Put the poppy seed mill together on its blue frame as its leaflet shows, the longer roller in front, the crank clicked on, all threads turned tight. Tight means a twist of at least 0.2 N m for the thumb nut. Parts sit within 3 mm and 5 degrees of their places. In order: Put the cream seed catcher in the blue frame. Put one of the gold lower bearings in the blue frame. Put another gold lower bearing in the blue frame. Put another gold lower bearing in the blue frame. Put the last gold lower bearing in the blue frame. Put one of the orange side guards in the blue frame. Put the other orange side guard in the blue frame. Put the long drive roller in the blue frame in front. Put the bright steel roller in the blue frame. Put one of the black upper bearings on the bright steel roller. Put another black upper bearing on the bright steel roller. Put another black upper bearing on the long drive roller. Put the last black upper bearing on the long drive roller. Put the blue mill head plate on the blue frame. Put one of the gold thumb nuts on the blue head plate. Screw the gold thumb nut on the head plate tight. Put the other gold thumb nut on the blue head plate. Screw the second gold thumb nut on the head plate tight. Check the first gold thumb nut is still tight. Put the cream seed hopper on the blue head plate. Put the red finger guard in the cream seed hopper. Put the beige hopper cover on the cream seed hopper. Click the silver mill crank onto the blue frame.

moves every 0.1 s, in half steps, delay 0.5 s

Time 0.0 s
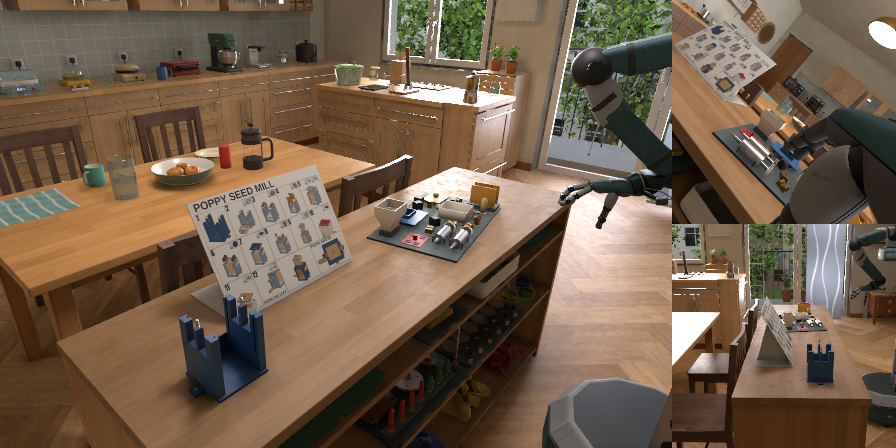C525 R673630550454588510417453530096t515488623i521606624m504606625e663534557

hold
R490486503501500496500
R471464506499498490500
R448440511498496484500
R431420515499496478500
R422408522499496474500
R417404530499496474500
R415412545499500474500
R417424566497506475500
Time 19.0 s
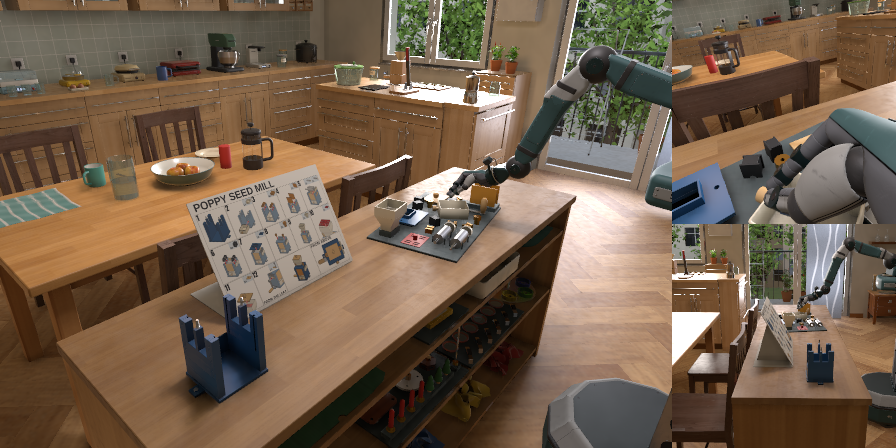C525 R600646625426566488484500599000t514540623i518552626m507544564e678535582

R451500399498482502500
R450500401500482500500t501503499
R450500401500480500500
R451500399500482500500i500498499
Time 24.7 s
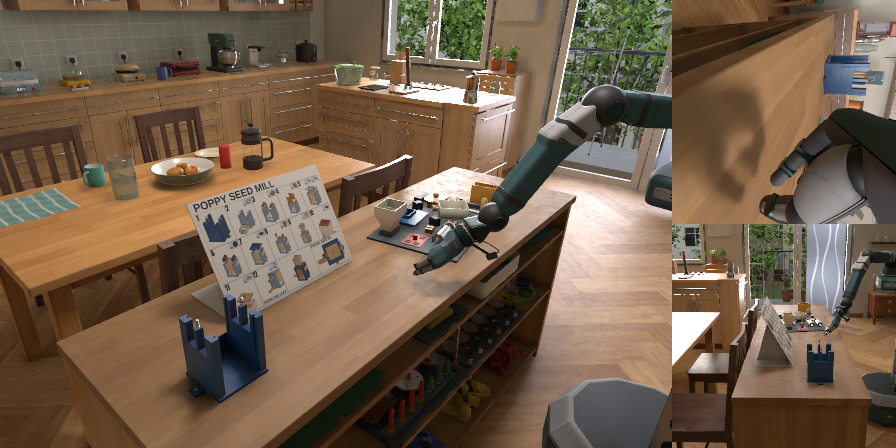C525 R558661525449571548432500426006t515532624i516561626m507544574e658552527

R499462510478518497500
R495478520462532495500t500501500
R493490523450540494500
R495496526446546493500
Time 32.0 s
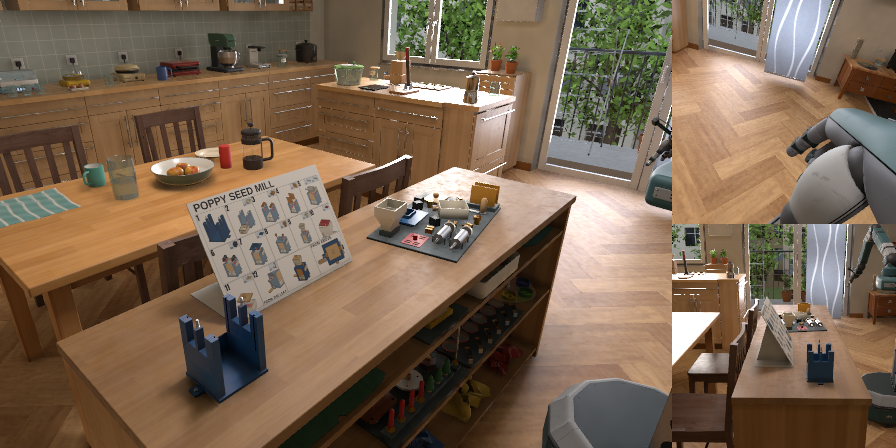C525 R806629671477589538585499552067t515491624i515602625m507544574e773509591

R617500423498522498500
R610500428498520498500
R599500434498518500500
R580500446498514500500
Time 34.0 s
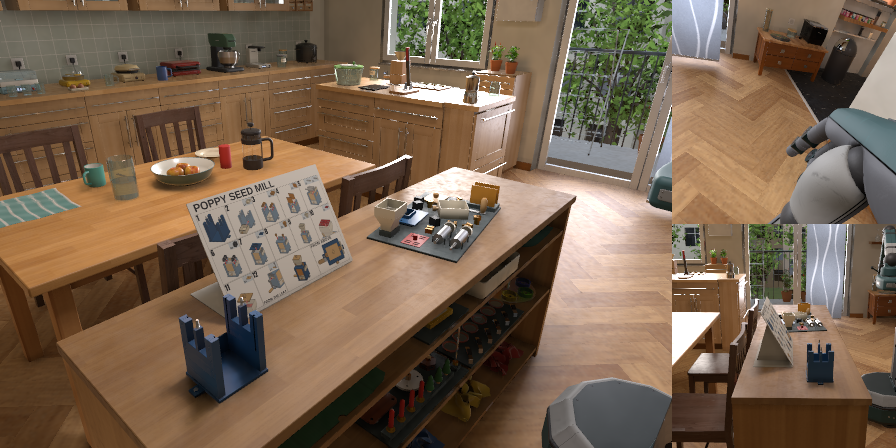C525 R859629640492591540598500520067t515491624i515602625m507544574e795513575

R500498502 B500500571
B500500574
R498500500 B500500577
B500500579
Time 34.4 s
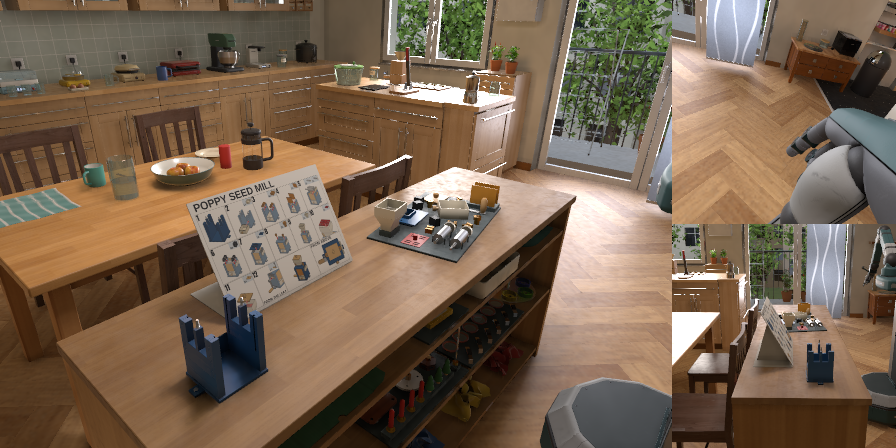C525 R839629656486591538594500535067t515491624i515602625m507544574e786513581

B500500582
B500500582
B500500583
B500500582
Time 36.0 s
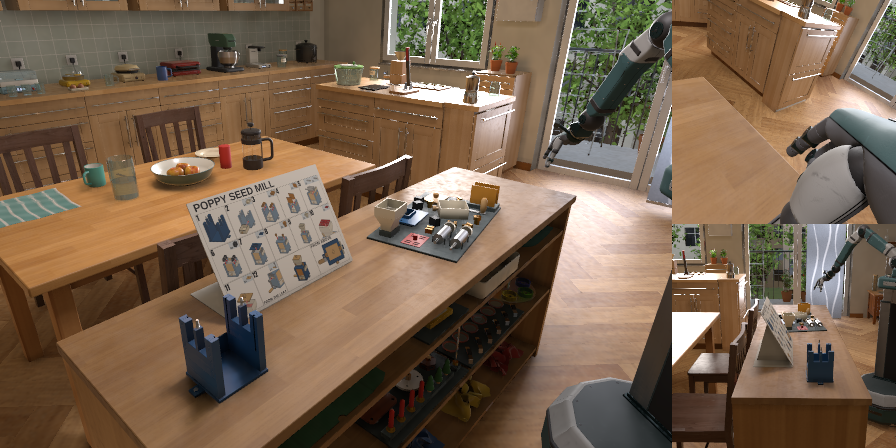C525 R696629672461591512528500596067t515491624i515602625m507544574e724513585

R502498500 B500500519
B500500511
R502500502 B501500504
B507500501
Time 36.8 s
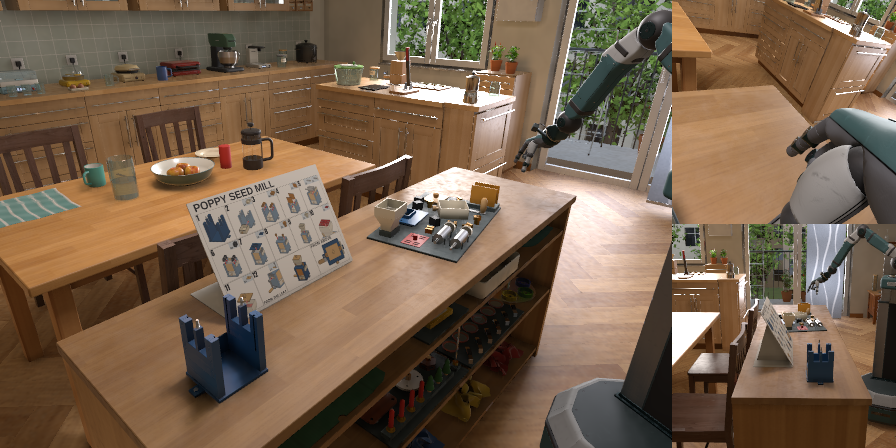C525 R669629659460592504510499600067t515491624i515602625m507544574e712513578

B558500500
B562500501
B563500501
B562500501
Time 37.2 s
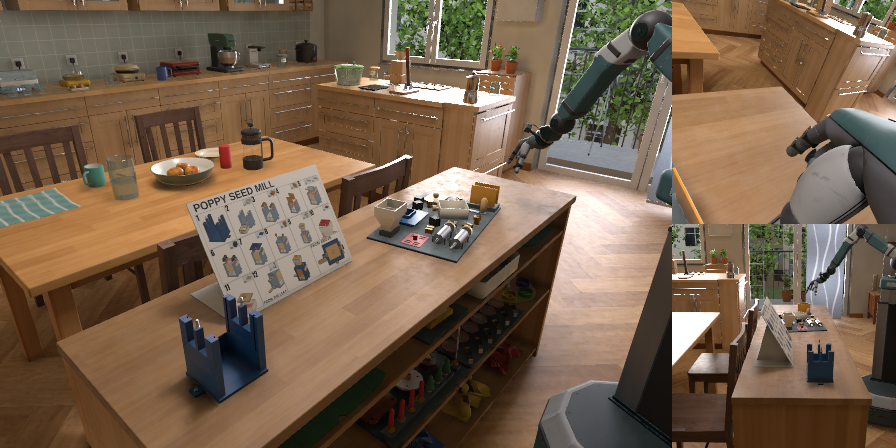C525 R660629656460591504510500600067t515491624i515602625m507544574e705513575

B558500501
B552500501
B544500500
B534500500
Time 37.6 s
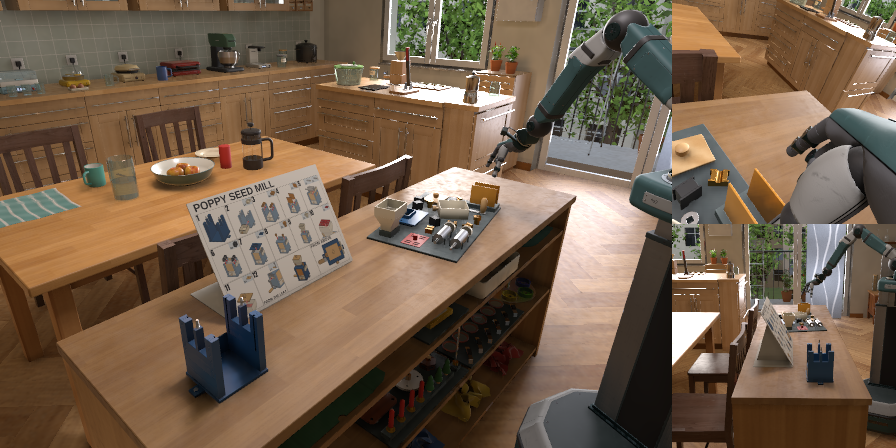C525 R636629645460592504509499600067t515491624i515602625m507544574e682513565

B522500500
hold
hold
hold
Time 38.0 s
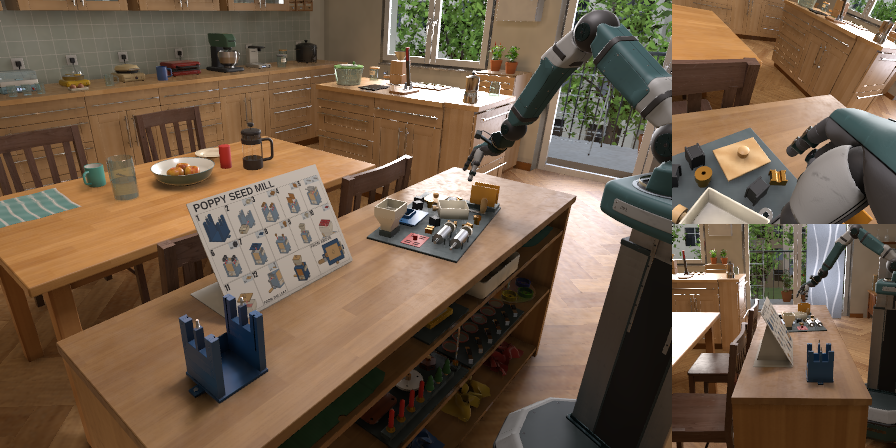C525 R614629634460592504509499600067t515491624i515602625m507544574e659513554

hold
hold
R502532502
R503562504
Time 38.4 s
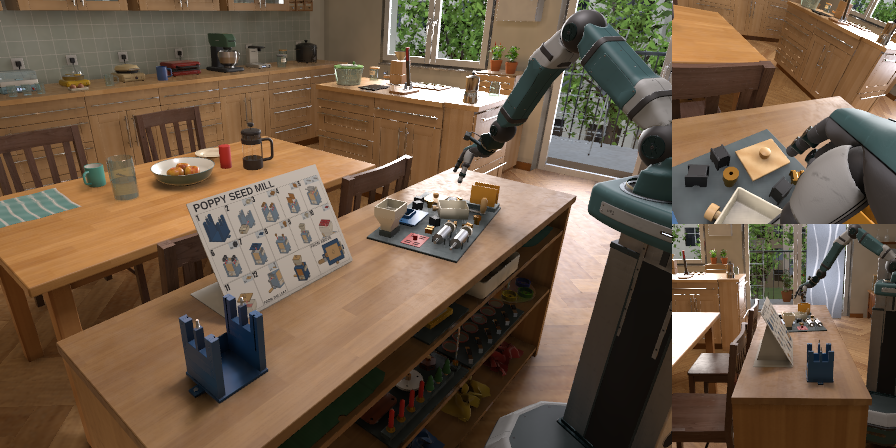C525 R607629631460592504509499600067t515491624i515602625m507544574e649513550

R502570502500502500500
R502558502
R502534500
hold
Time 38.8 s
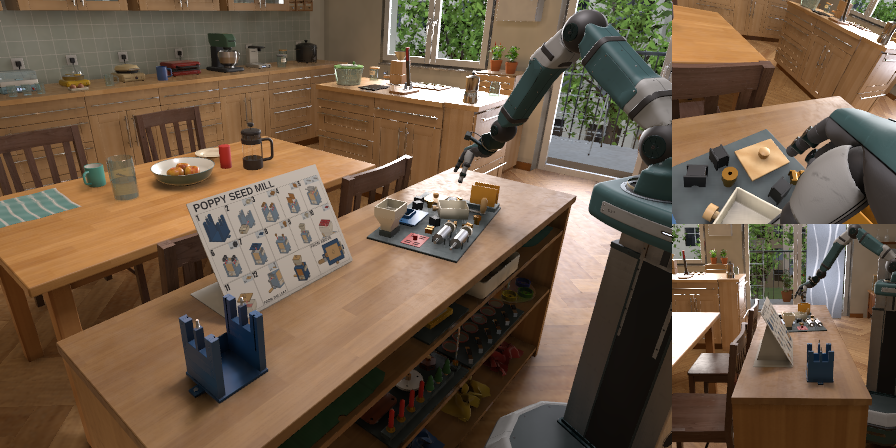C525 R607630631460591504509499600067t515491624i515602625m507544574e650513550

hold
hold
R498524502500500500500
R496548503
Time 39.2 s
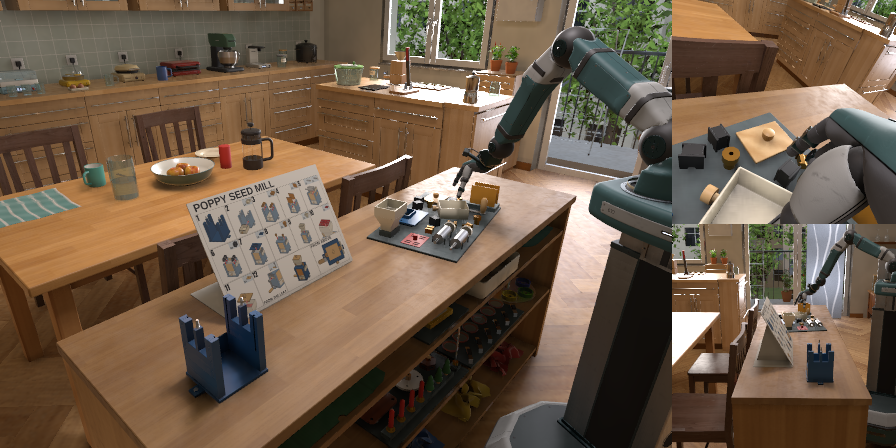C525 R607643632460592504510500600067t515491624i515602625m507544574e647522556

R492554503
R492548503
R494540499500500500500
R494530499
hold
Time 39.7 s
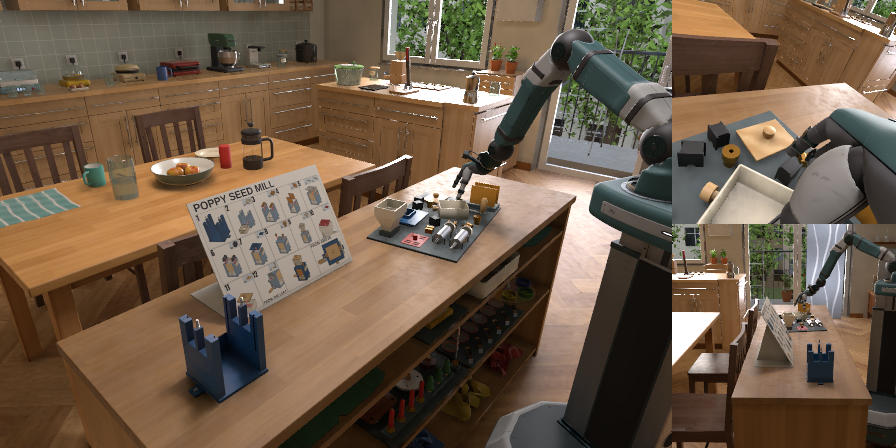C525 R607646632460591504510500600067t515491624i515602625m507544574e647525557

R500504500
hold
R502500500500500500500
R500500500t500505500i500493501
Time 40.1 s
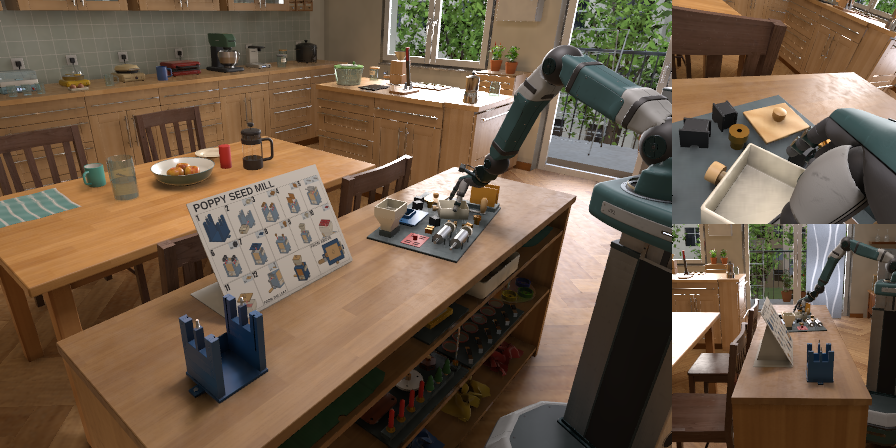C525 R605657632460591504509500600067t515491624i515602625m507544574e645534561

Ri500492501
Rt500505500
Rt500505500i500496500
Rt500505500i500501500
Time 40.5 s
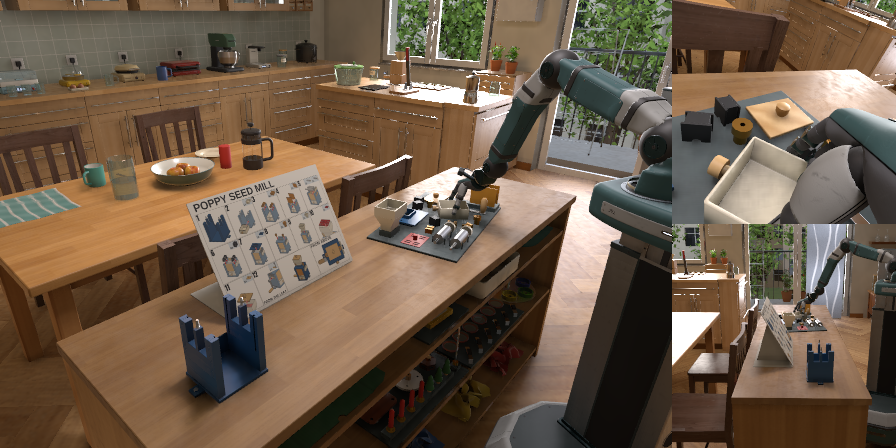C525 R605659632459591504509500600067t515491624i515602625m507544574e644536561

Rt500505500
Rt500503501i500496501
Rt500508501i500488501m500500498
Rt501515501i501482501m500500497
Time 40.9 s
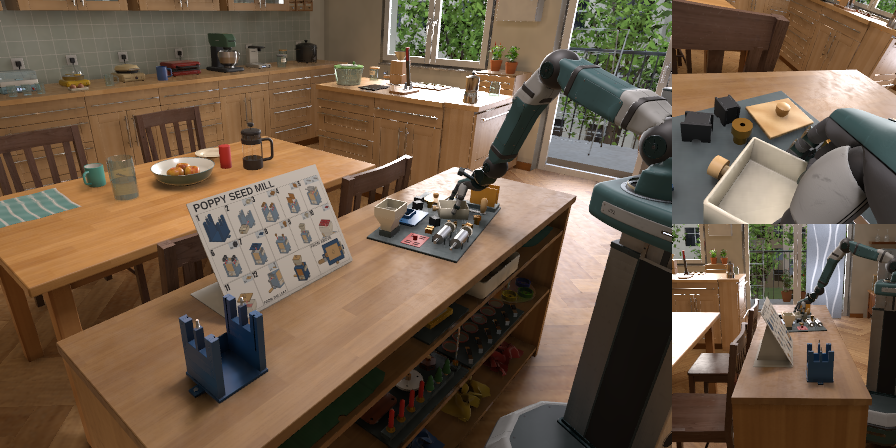C525 R605659633459591504509500600057t515497624i515595626m507544574e644536561

Rt501517500m500500497
R500496500m500500497
R500482500m500500497
R500462500m500500497
R500442500m500500497
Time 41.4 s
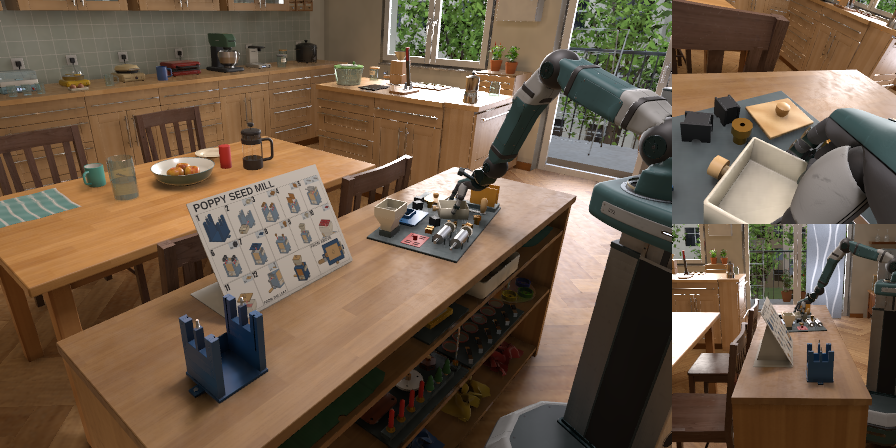C525 R605659633459591504509500600053t515501625i515593626m507544573e644536561

R500434500
R500440500m500500497
R500454500
R500474500m500500497
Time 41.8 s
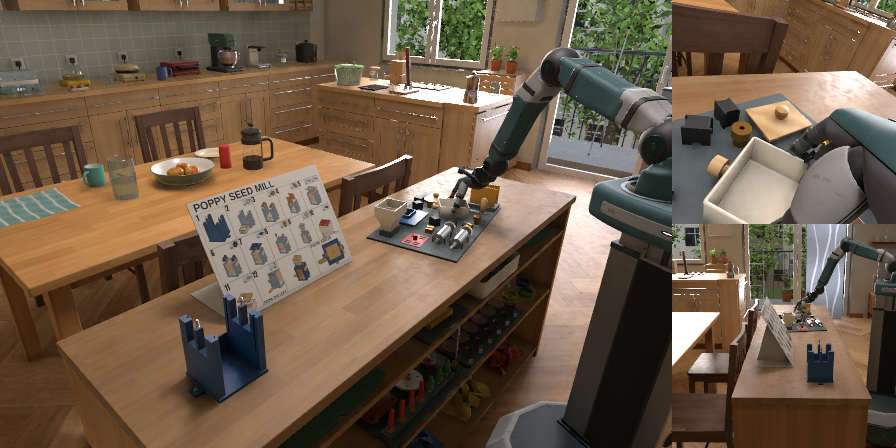C525 R605656632459591504509500600052t515501625i515593626m507544569e644534561

hold
hold
hold
R485498476500496500500
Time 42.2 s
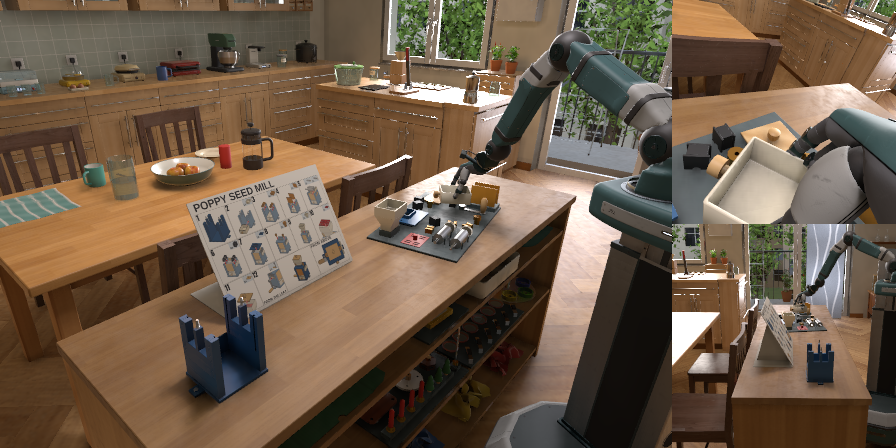C525 R605643633459591504509500600052t515501625i515593626m507544565e646524557

R468498449500490500500
R451498425500486500500
R439500407500482500500
R433500396500480500500
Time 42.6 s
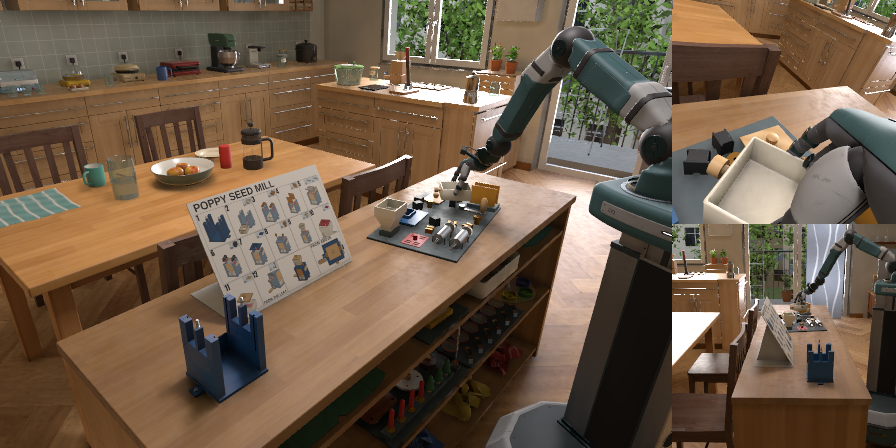C525 R605641633459591504509500600052t515501625i515593626m507544563e647522555

R430500390500478500500
R426498387500476500500
R424500387498476500500
R424500387498474500500
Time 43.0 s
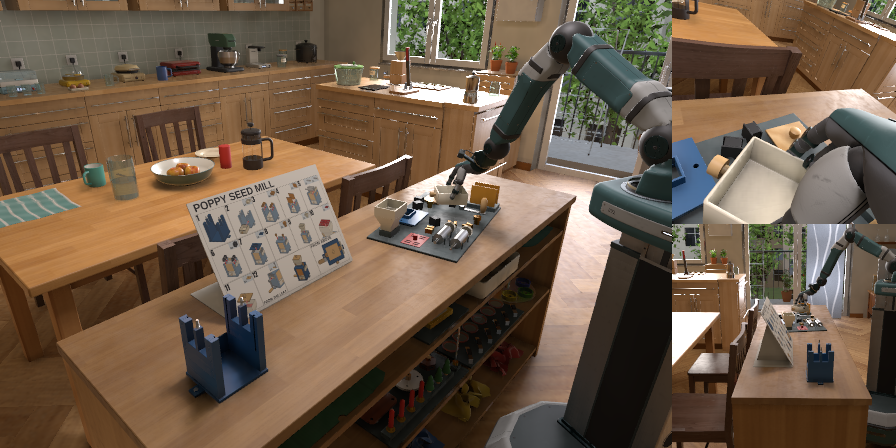C525 R597641620459591501501500600052t515501625i515593626m507544563e643519552

R426500385500474500500
R424500385500474502500
R424498385500474502500
R424500385498472500500
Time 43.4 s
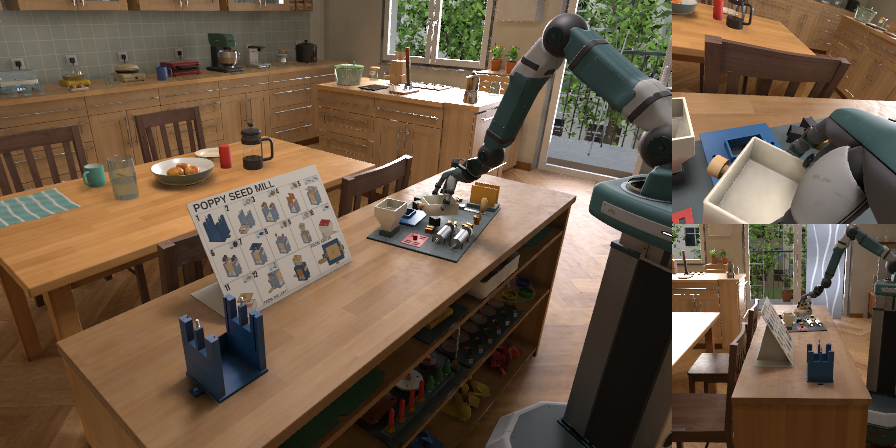C525 R583641596460591494484500599052t515501625i515593626m507544563e635515544

R424500385498472500500
R424498385500472500500
R424498383500472500500
R424500383500472500500
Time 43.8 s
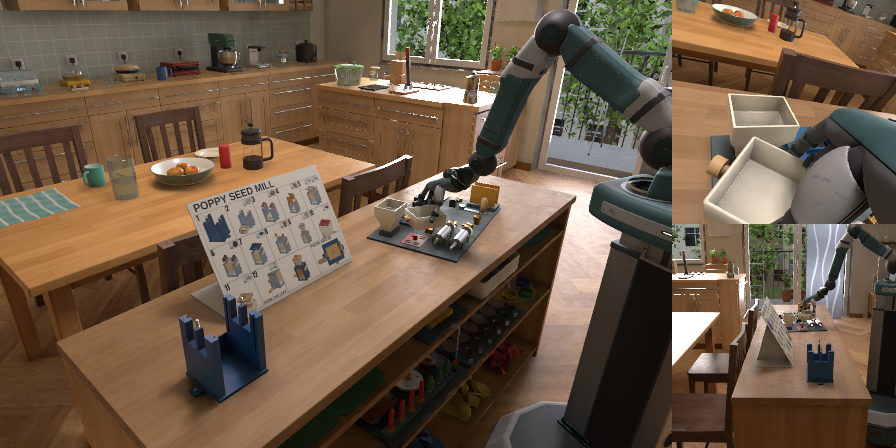C525 R567641572462591486465499594052t515501625i515593626m507544563e626513534

R426500383498474500500
R426498385498474502500
R426500383500474502500
R428510388500476500500
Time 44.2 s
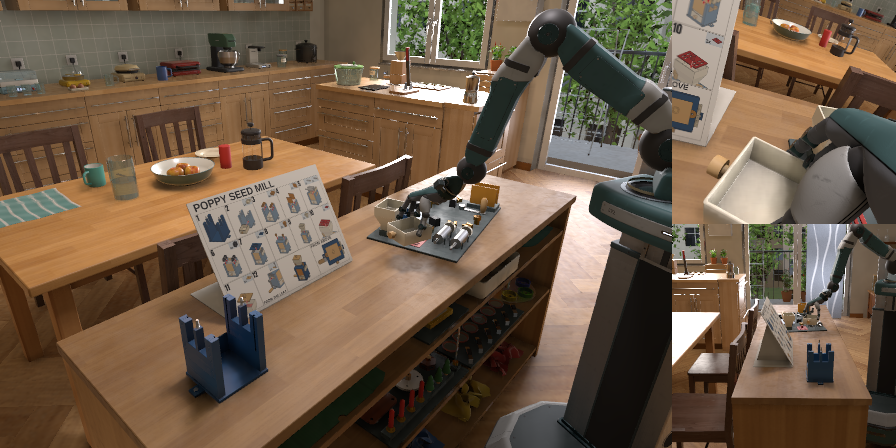C525 R552641548466592479446500584052t515501625i515593626m507544563e618513522

R435524397500478500500
R455548430500486500500
R477564463500494502500
R492566485
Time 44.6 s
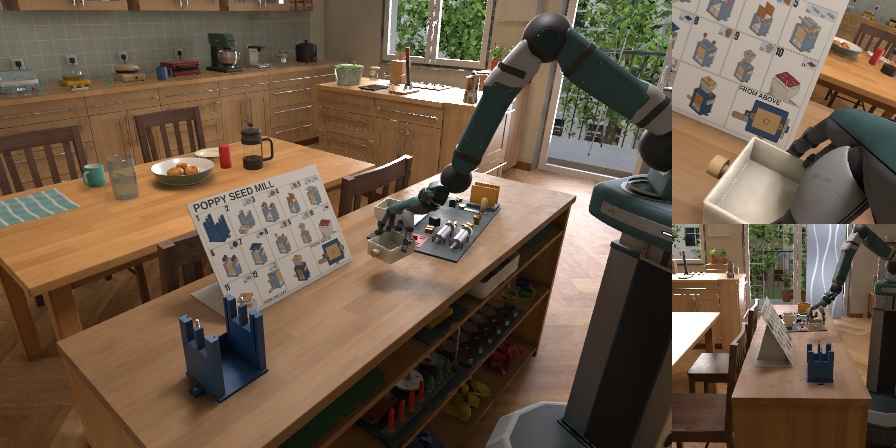C525 R536641523471592472430500572052t515501625i515593626m507544563e611514510

R499556496
R500540500500500500500
R500524500
R500510500
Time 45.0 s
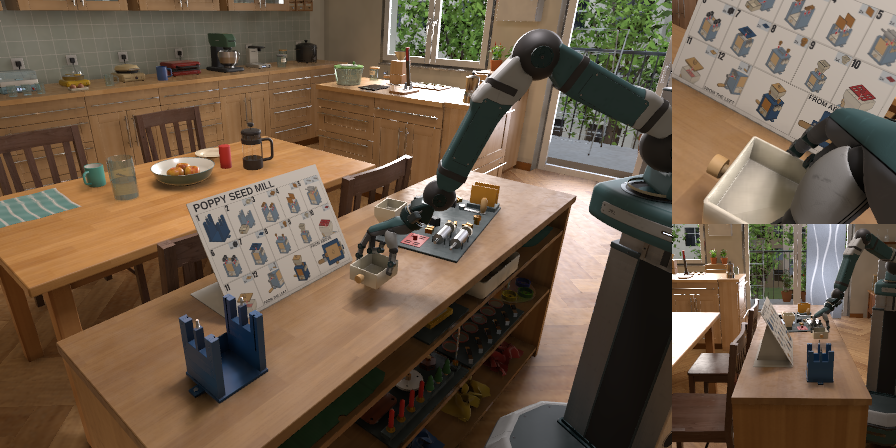C525 R525649506476592468421500561052t515501625i515593626m507544563e603522500

hold
hold
R498498500507492495500
R498498500513482490500
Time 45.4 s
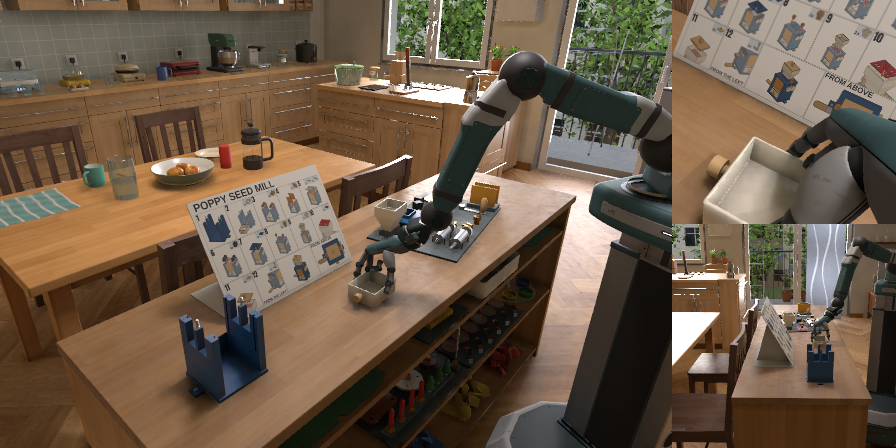C525 R524660504476592468421500561052t515501625i515593626m507544563e598532500

R496498497522472487500
R497498496526464485500
R497498494530458486500
R497498494532456488500
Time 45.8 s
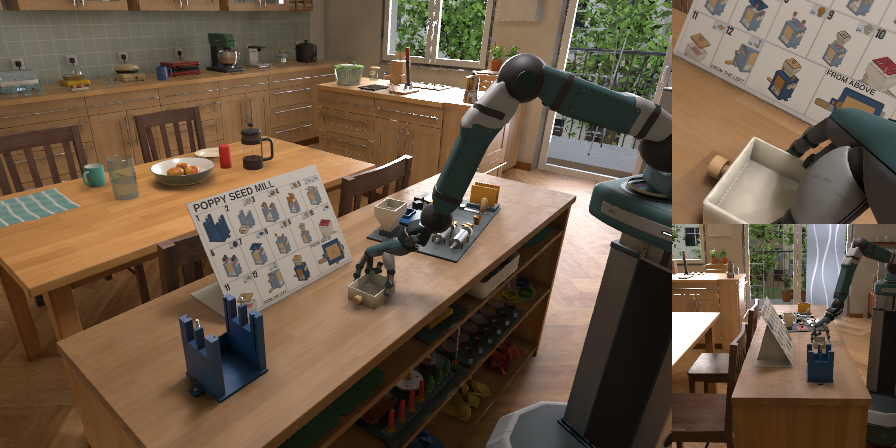C525 R524661504476592468420500560052t515501625i515593626m507544563e597533500

R499498494531454492500
R501498494533454494500
R501500494533454498500
R501500494532454500500
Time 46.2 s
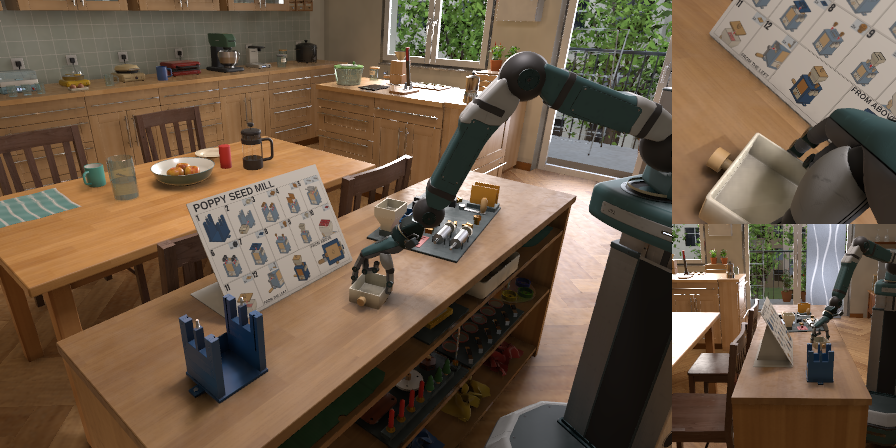C525 R524661504492598481408500540052t516502625i515593626m507544563e598532499

R503502494534456502500
R505502495533456506500t499516501m500501499
R507502493535456509500
R507502495537458513500
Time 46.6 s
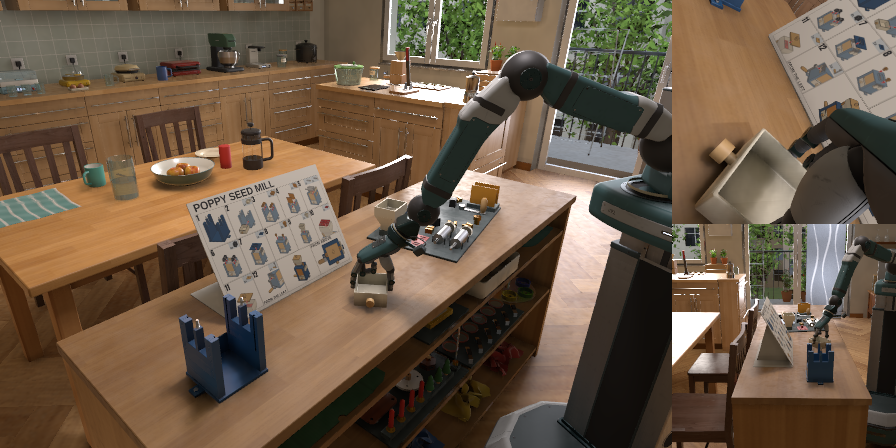C525 R524660504500600505400500506052t516502625i515593626m507544563e598532498

R506504497534464515500
R506504497530470516500
R504504497524476513500
R504502499519484511500
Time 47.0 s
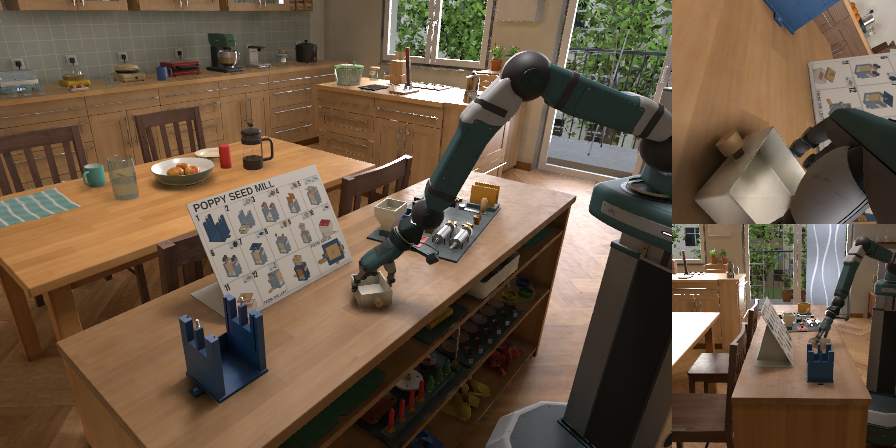C525 R525661503491595529404500472053t515501625i515593626m507545563e597532496

R502502500509492505500
hold
hold
hold
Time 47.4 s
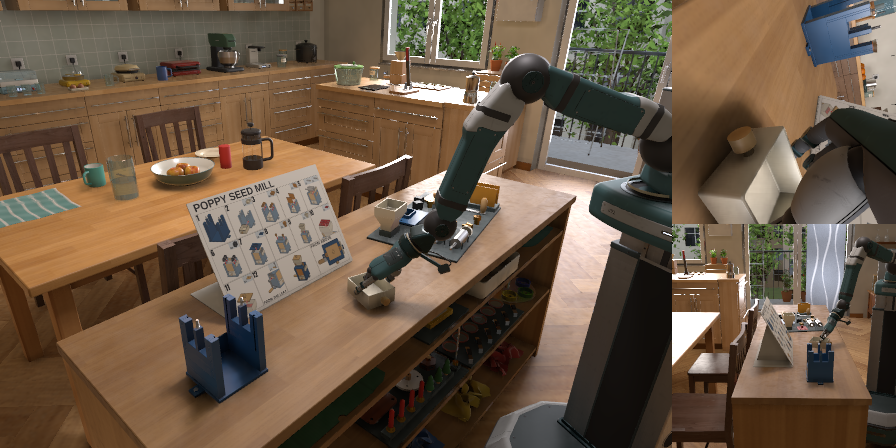C525 R525661503471584547415500448053t515501625i515593626m507545562e597533494

Rt500508501i500492501
Rt500501500i500499500
Rt500498500i500502500
Rt500496500i500504500
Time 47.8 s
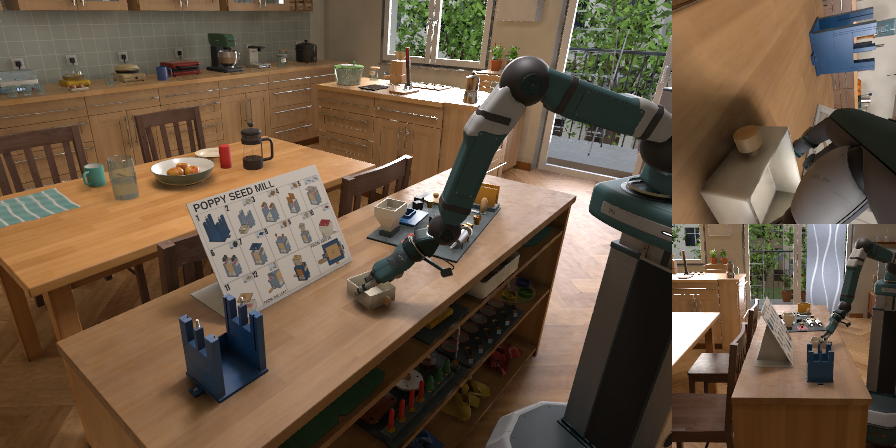C525 R525661503466580550418500443053t515501625i515593626m507545562e596534493

Rt500493500i500507500m500499503
Rt500493499i500507499m500499506
Ri500504499m500500507
Rm500500506
R500490500m500500505
R500474500m500499504
R502458500
R502446500
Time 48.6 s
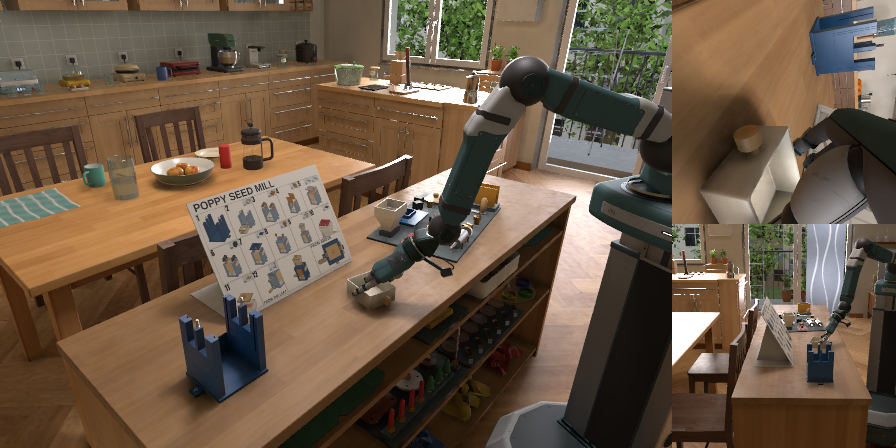C525 R525661503466580550418500443065t515493625i515601625m507544565e596534493

R500448500
R500458500m500500501
R500472502
R500488502
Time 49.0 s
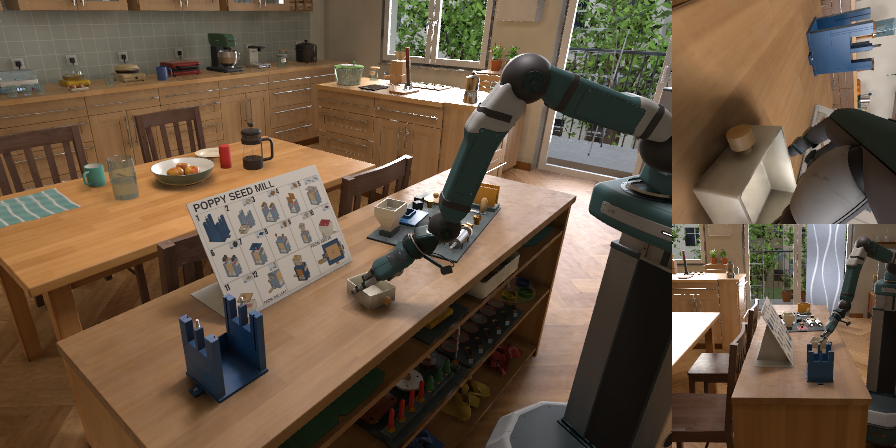C525 R525658503466580550418500443067t515491624i515602625m507544573e597532493

hold
hold
R520498519496508499500
R545498540490518499500
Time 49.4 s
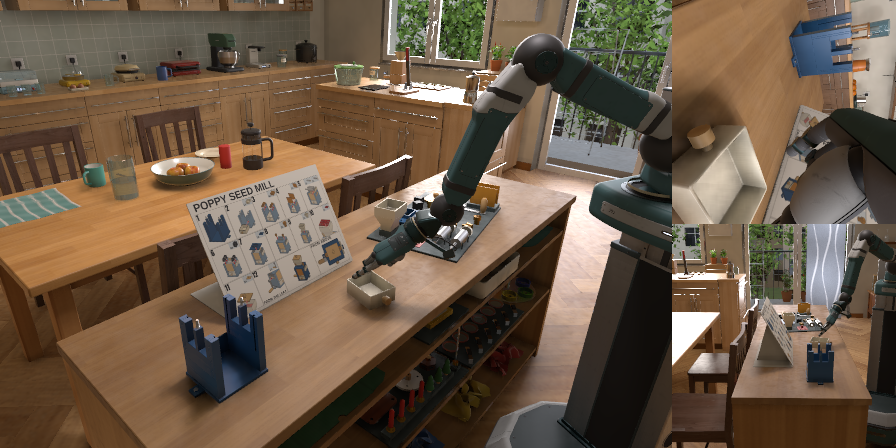C525 R525647503466580550418500443067t515491624i515602625m507543574e601523493

R569498559484526498500
R583498575482534498500
R594500587480540497500
R599500592478544499500
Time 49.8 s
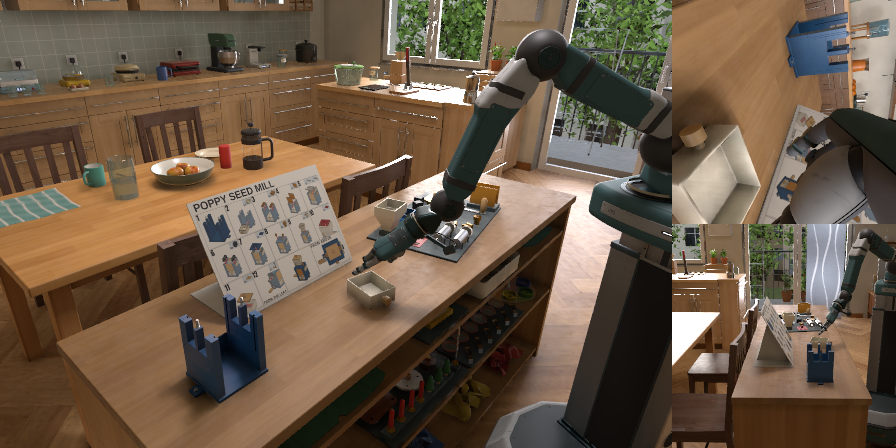C525 R525646503466580550418500443067t515491624i515602625m507543574e602522493

R601498594478546499500
R601498594478548499500
R602500596480550501500
R602500596480552501500
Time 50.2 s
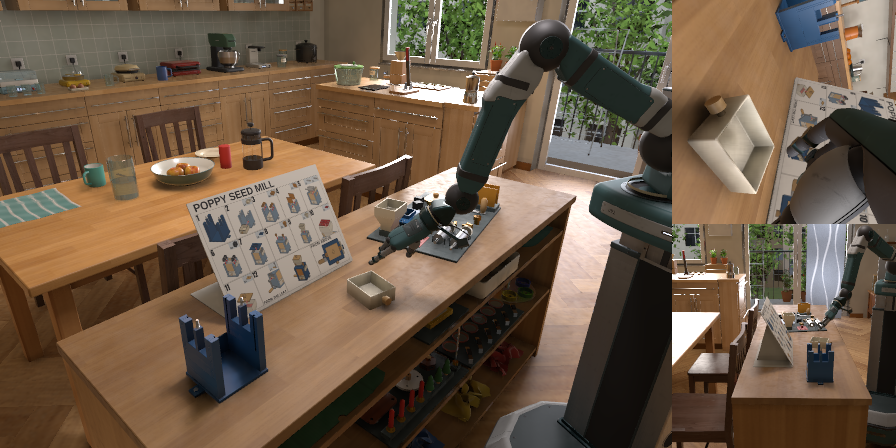C525 R539646515476585547408496460067t515491624i515602624m507543574e606517500

R604498598479554503500
R606500599481556504500
R606500597481556506500
R606500597483558506500
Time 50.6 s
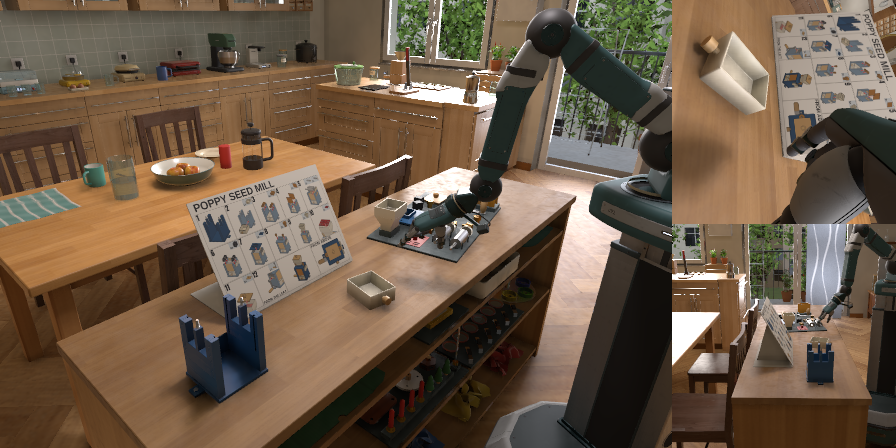C525 R562645533491592537400492495067t515491624i515602624m507543574e613512512

R608500599483560508500
R610500597483560508500
R612500597485560510500
R611500595487558510500
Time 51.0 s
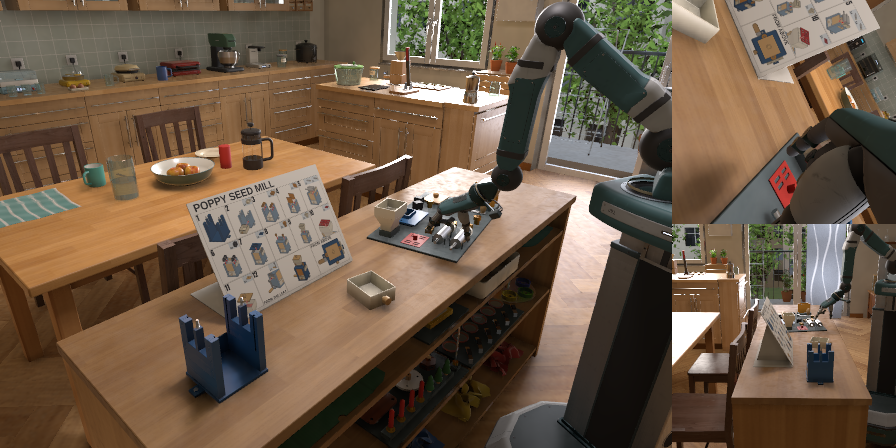C525 R584646552500597523407491536067t515491624i515602624m507543574e623509525

R605500590489554511500
R598500581491550511500
R581500563493538507500
R559500546495526505500
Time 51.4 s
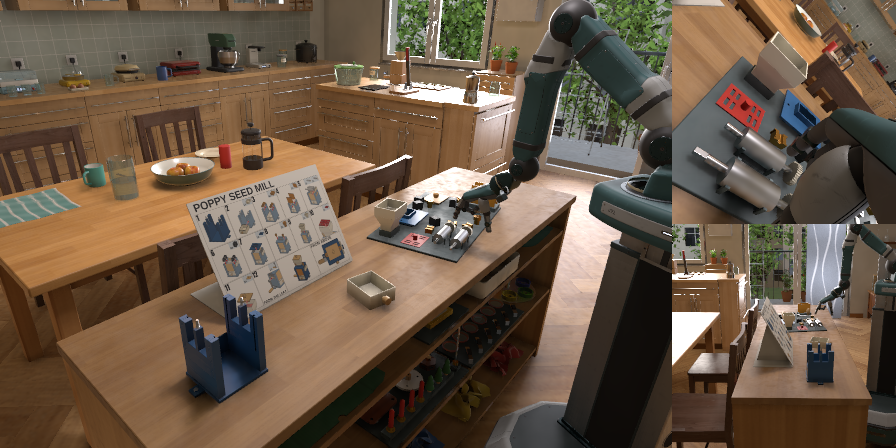C525 R606646571501600509432494573067t515491624i515602624m507543574e636508537

R533500526498514502500
hold
hold
hold
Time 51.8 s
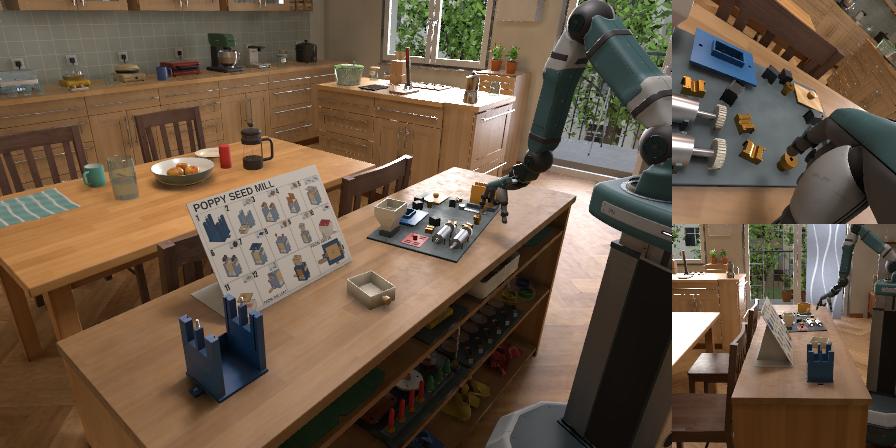C525 R627646589493600500468498595067t515491624i515602624m507543574e651508546

hold
Rt500499500i501501500m499500504
Rt500498500i503502500m499502520
Rt501498499i505502500m498522541
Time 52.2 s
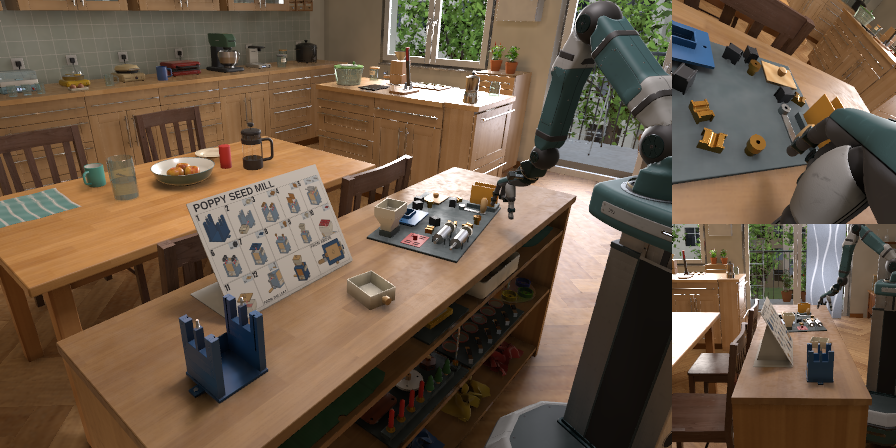C525 R635646595491600498480500598067t515491624i515602624m507543574e655508548

Rt501498500i505502500m498555544
Rt500498500m499553528
Rm500539508
Rm500517499
Rm500508499
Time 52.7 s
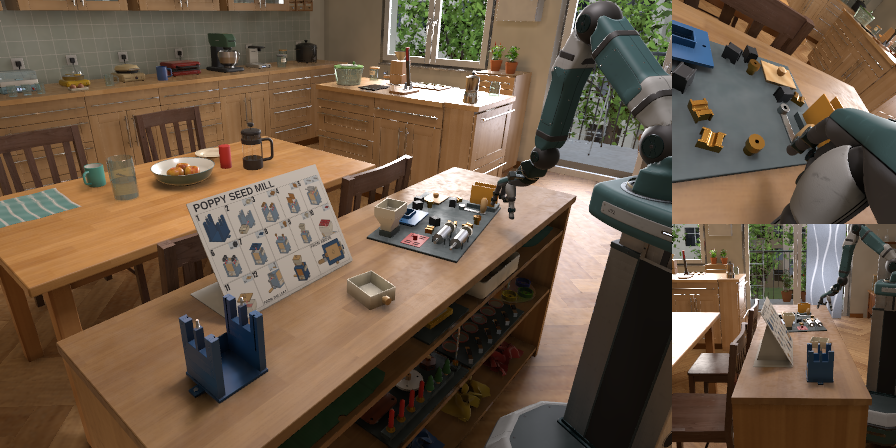C525 R635646595491600499480500598068t515490624i516604624m506543582e656508548

B500500501
B500500509
B500500524
B500500540
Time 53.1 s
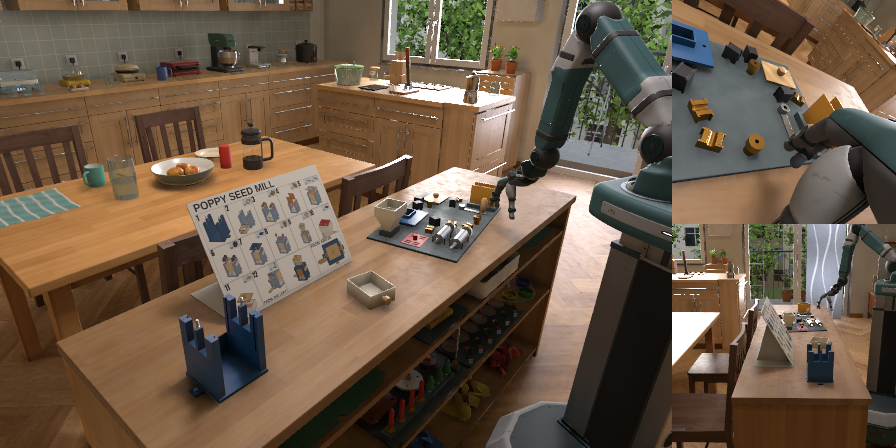C525 R635646595491600499480500598096t515488623i521605624m504599626e656508548

R498500500 B500500553
B500500562
B500500567
R500498498 B500500567
